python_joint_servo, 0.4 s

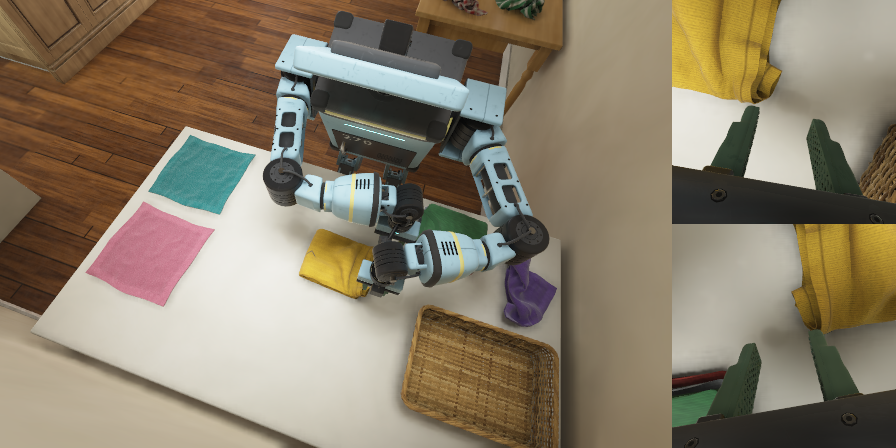R joints 113 -9 -88 94 78 -95 102, 376 135 102, 12 -1 -99, 0 -100 1, 42. L joints 115 31 -89 98 88 -90 -113, 514 127 101, 0 0 -100, 1 100 0, 42. Torso joints 392. Base. Camera 805 62 969, -45 -10 -88, -31 95 5
right.servo_j([1.970, -0.158, -1.539, 1.639, 1.369, -1.656, 1.786])
right.gripper.move(0.042)
left.servo_j([2.013, 0.544, -1.552, 1.715, 1.532, -1.571, -1.981])
left.gripper.move(0.042)
torso.move(0.392)
base.move(0.000, 0.000, 0.000)

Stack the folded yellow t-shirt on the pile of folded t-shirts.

right.servo_j([1.971, -0.049, -1.532, 1.772, 1.376, -1.669, 1.809])
left.servo_j([2.033, 0.450, -1.570, 1.675, 1.546, -1.560, -1.925])
torso.move(0.391)
